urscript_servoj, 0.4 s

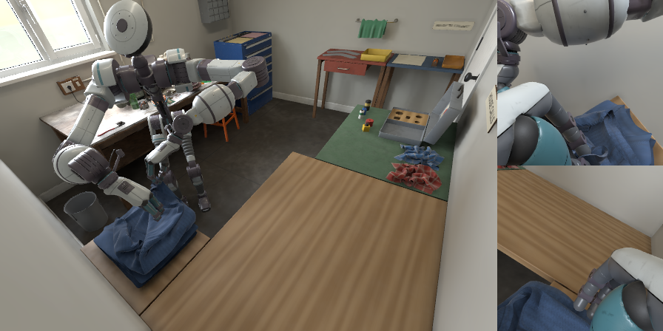R joints 96 21 -48 74 68 -76 -5, 898 -8 162, -11 10 -99, 70 72 0, 44, tips 21 26 153, 30 90 155, 6 90 155. L joints 128 48 -108 117 56 -28 42, 711 9 153, 19 -24 -95, -62 73 -30, 0, tips 22 -49 152, 29 -69 155, 6 -68 153. Torso joints 396. Base. Camera 1538 239 797, -76 15 -63, 26 96 -8
servoj([1.6740, 0.3626, -0.8291, 1.2850, 1.1949, -1.3330, -0.0790]) # right
rq_move(162) # right
set_thumb([0.021, 0.026, 0.153]) # right
set_index([0.030, 0.090, 0.155]) # right
set_middle([0.006, 0.090, 0.155]) # right
servoj([2.2356, 0.8413, -1.8874, 2.0470, 0.9701, -0.4807, 0.7295]) # left
rq_move(255) # left
set_thumb([0.022, -0.049, 0.152]) # left
set_index([0.029, -0.069, 0.155]) # left
set_middle([0.006, -0.068, 0.153]) # left
set_torso([0.396])
set_base([0.000, 0.000, 0.0000])

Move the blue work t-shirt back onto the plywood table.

servoj([1.7076, 0.2546, -0.8611, 1.1555, 1.2166, -1.3042, -0.1440]) # right
rq_move(147) # right
set_thumb([0.021, 0.023, 0.153]) # right
set_index([0.030, 0.093, 0.155]) # right
set_middle([0.006, 0.093, 0.155]) # right
servoj([2.2335, 0.8409, -1.8868, 2.0472, 0.9669, -0.4811, 0.7311]) # left
set_thumb([0.023, -0.057, 0.150]) # left
set_index([0.029, -0.063, 0.153]) # left
set_middle([0.006, -0.067, 0.153]) # left
set_base([0.000, 0.000, -0.0001])
